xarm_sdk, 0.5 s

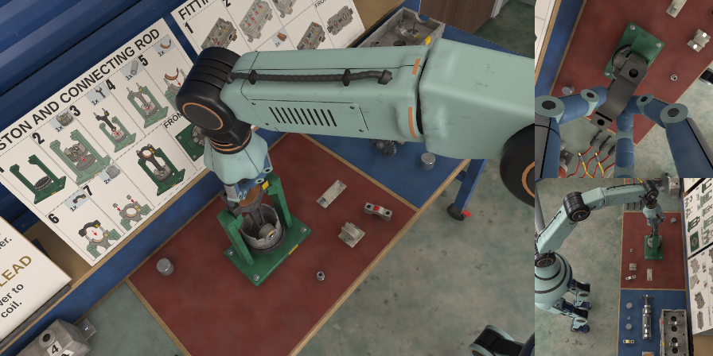R 556 189 272, 15 -3 -99, -99 0 -15, 12, tips 0 -27 147, 6 5 145, -6 5 145. Base. Camera 188 358 863, 48 -28 -83, -70 -70 -17
arm.set_servo_cartesian([556.3, 189.0, 271.9, -171.4, -1.6, -90.3])
arm.set_gripper_position(70)
arm.move_thumb(0.0, -26.6, 146.8)
arm.move_index(5.5, 4.7, 145.2)
arm.move_middle(-6.2, 4.6, 144.9)
base.move(0.0, 0.0, 0.0)

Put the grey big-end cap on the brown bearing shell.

arm.set_servo_cartesian([556.5, 189.1, 253.2, -171.4, -1.6, -90.3])
arm.set_gripper_position(107)
arm.move_thumb(0.0, 3.4, 131.8)
arm.move_index(-21.4, -12.3, 120.2)
arm.move_middle(19.8, -11.4, 120.9)
base.move(-0.1, 0.3, 0.0)
